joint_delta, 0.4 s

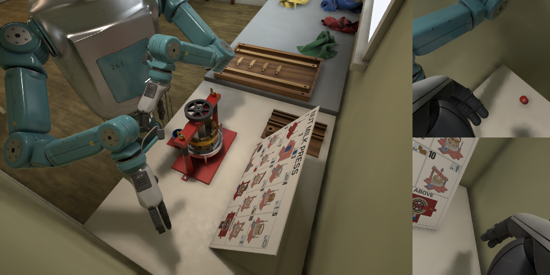R joints 60 31 -49 97 25 -93 60, 592 -214 936, 0 0 -100, 95 -32 0, 96, tips 15 -12 123, 21 105 124, 4 106 125. L joints 63 10 -58 114 55 -88 14, 386 -70 990, 0 1 -100, -34 94 1, 38, tips 15 -20 124, 21 -73 125, 4 -73 125. Torso joints 300. Base. Camera 857 -245 1482, -50 39 -78, 67 74 -6

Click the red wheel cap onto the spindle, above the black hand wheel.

R500497498495494498506499t500499500i500500500m500500500 L430409393365367617489501t500500500i500500500m500500500 B500500500
